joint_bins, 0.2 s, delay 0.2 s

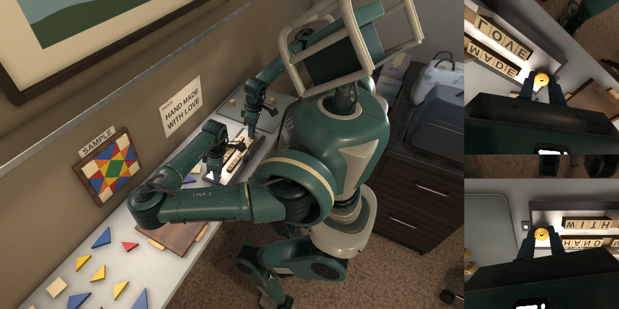R joints 96 52 -108 130 -97 77 -114, 336 -179 41, 1 0 -100, -23 97 -1, 27. L joints 82 34 -93 123 -100 88 114, 337 85 41, 1 0 -100, -40 91 0, 27. Torso joints 329. Base. Camera -19 585 802, 35 -59 -73, -87 -50 -1

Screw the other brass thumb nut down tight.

134 127 124 129 130 126 215 31 134 128 124 128 132 125 43 33 125 128 128 128
